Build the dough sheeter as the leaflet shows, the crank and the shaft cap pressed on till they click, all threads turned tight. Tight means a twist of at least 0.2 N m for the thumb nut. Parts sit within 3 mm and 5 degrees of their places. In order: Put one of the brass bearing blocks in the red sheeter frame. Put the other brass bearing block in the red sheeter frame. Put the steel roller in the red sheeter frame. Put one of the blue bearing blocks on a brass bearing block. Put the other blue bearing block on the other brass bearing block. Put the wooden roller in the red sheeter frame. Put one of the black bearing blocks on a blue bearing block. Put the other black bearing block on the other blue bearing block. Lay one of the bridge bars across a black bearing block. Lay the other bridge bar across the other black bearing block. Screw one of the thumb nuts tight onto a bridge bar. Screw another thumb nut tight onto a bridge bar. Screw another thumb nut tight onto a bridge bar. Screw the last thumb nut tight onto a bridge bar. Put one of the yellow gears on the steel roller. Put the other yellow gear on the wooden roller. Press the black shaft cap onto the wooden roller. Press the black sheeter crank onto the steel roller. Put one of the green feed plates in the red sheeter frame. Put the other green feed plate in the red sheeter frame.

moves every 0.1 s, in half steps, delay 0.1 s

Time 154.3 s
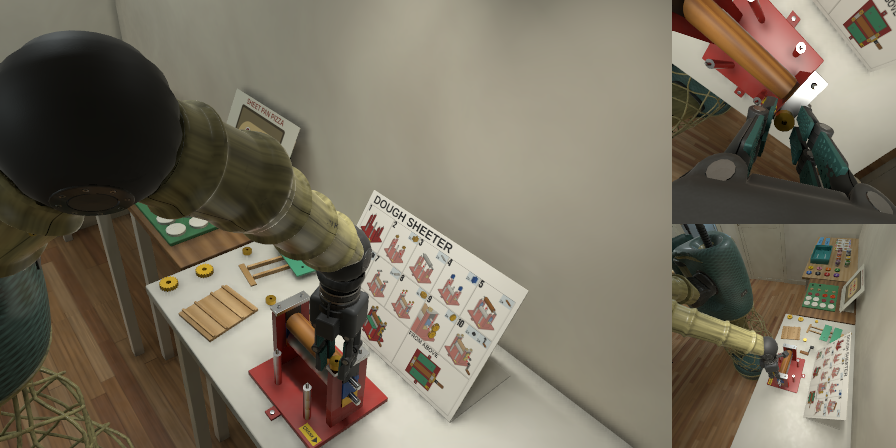C535 R507682405501600500593499463029e461542332

R500500502500388500500e513552443
R500500500500388500500
R500500500500388500500e510548454
R498500502500390500500
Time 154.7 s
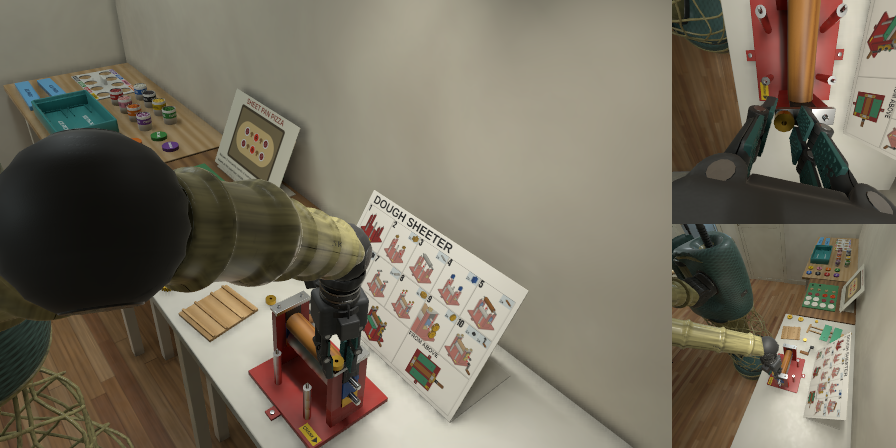C535 R507682405501600500590500544029e464553320

R498500502500392500500e510542464
R500500500500394500500
R500500500500394500500e508538470
R500500502500392500500
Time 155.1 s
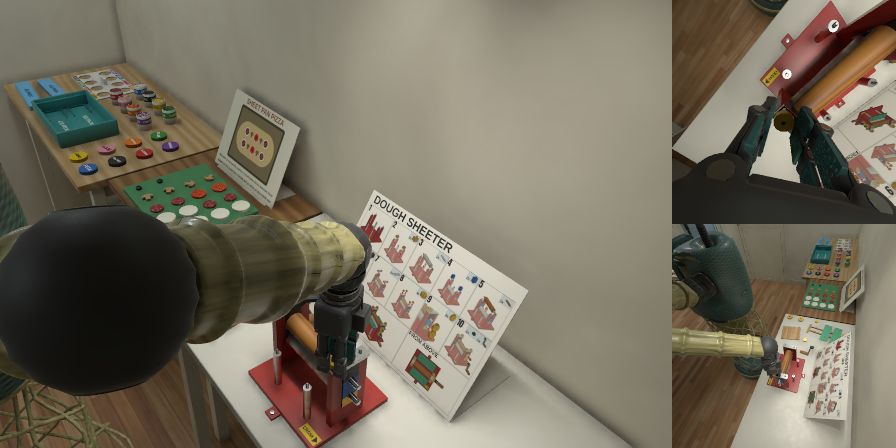C535 R507682405501600500531500595029e466561312

R500500502500408500486
R498498500500482500500e500508494
R498498502500560500500
R498498502500598500500e495472520
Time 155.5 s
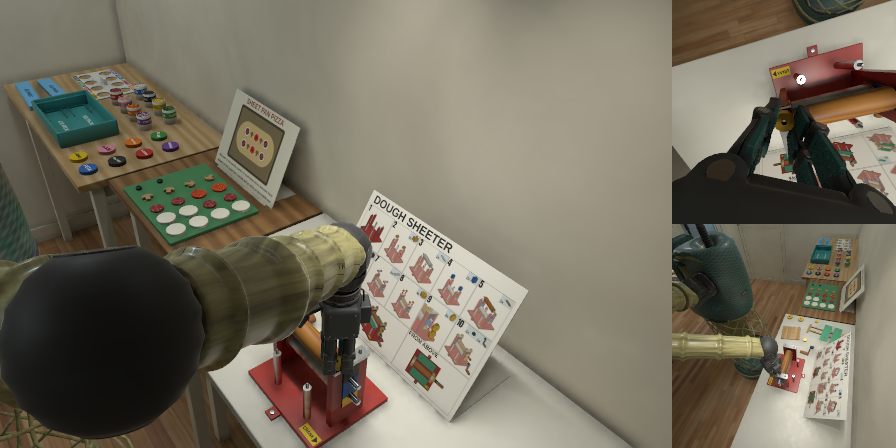C535 R507682405501600500495500600021e466566309

R498498502500608500500
R498498502500608500500e493464528
R498500502500610500500
R498500502500610500500e490458534
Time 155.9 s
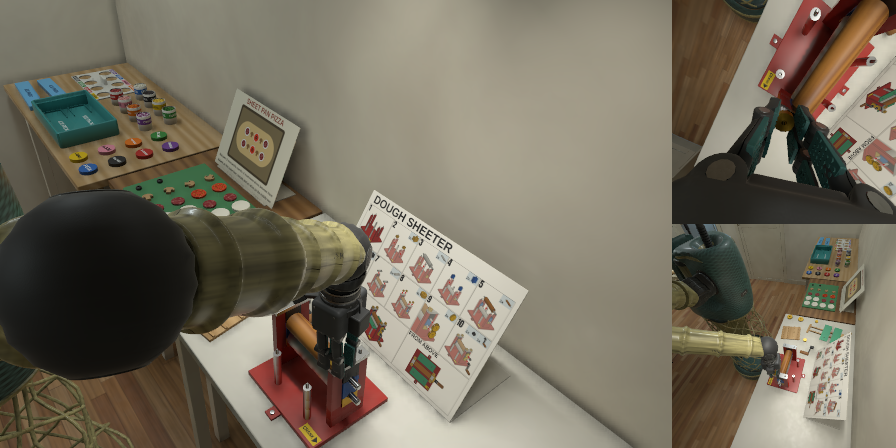C535 R507682405501600500567500574021e465559314

R498500502500612500500
R498500502500612500500e490454546
R498500502500612500500
R498500502500612500500e487452557
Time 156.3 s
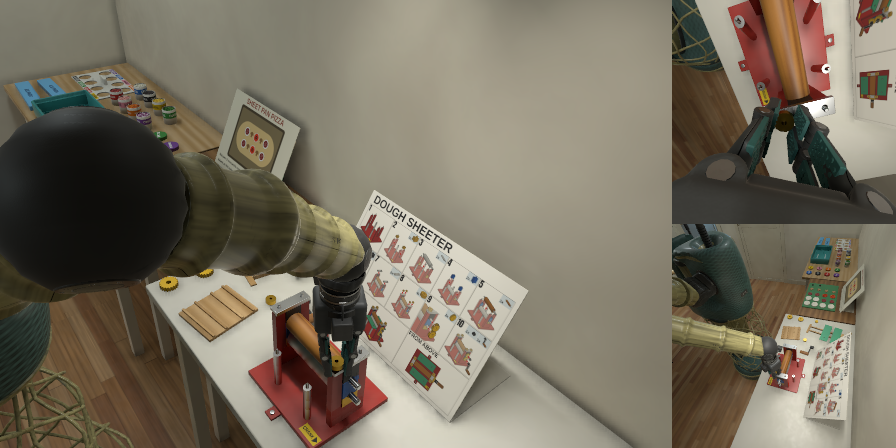C535 R507682405501600500600499501021e463550322

R498500502498614502500
R498500502498614502500e484450571
R498500502500614500500
R498500502500612500500e482452581
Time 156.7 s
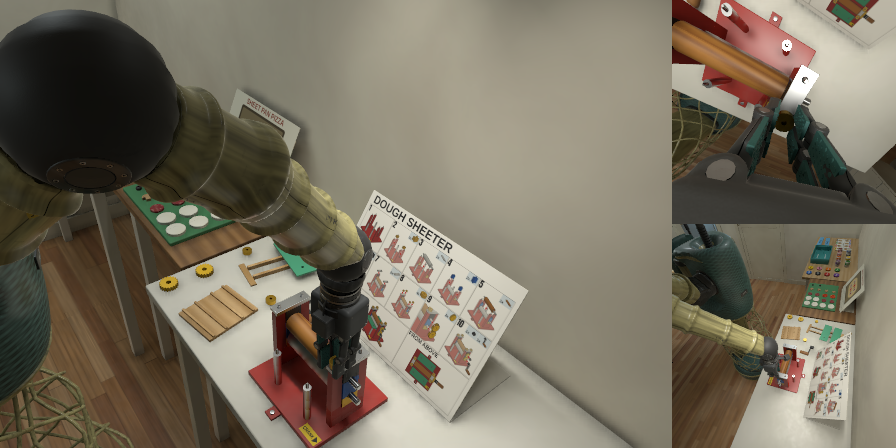C535 R507682405501600500567500426021e460540335

R498500502498612500500
R498500502498612502500e479460589
R498500502498612502500
R498502502498612500500e479470591
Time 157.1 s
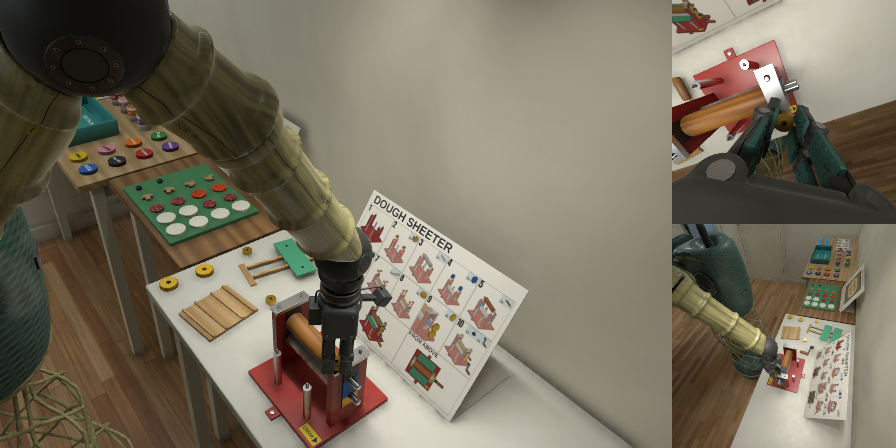C535 R507682405500600500491500400021e456530352

R498502502498612500500
R498500502498578500500
R498500502498534500500
hold
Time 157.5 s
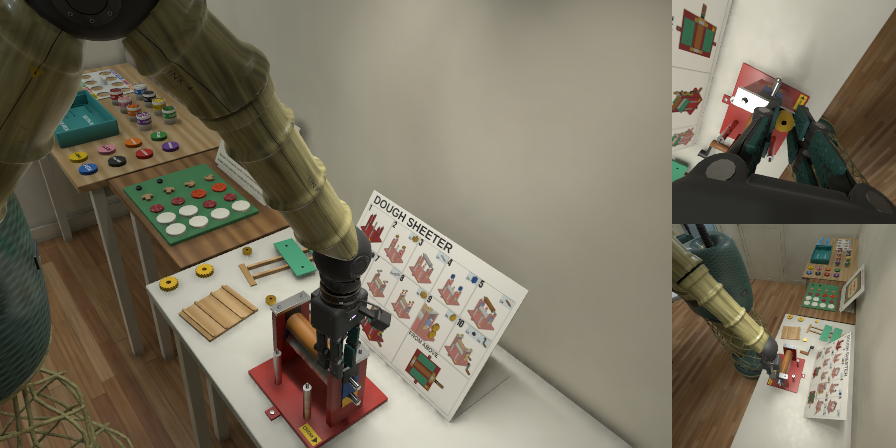C535 R507682405501600500431501428021e451525369

R498500500500500500500
hold
R498500502500498500510
R498500502500466500508
